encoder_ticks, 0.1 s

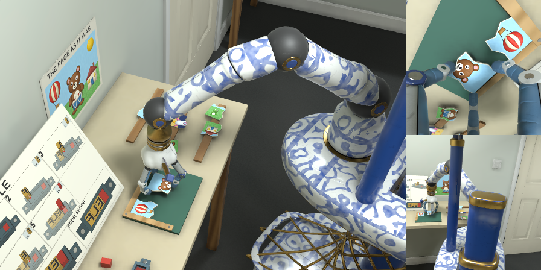R joints -59 47 -11 83 11 51 16, 396 430 40, 0 1 -100, 87 49 1, 66, tips 0 -40 146, 36 21 147, -36 21 146. Torso joints 503. Camera -217 1093 1164, 41 -56 -72, -78 -63 5
1375,2584,1921,2987,2171,2628,2225,66,0,-40,146,36,21,147,-36,21,146,503

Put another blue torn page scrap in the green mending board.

1376,2589,1923,2988,2172,2621,2225,51,0,-38,147,34,19,146,-33,19,146,503
